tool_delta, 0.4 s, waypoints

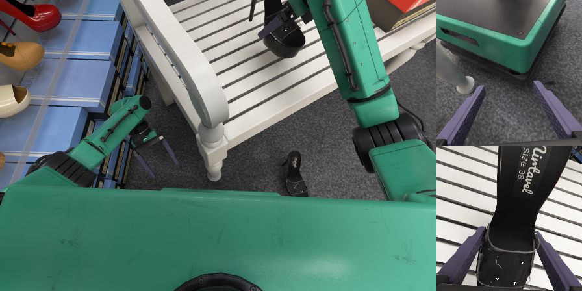R 144 383 478, -27 85 45, 74 -11 66, 77. L -189 709 190, 40 69 -60, -86 5 -51, 80. Camera 926, 0 93 36, 100 0 0

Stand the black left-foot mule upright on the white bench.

R524481549499499501490 L500500500
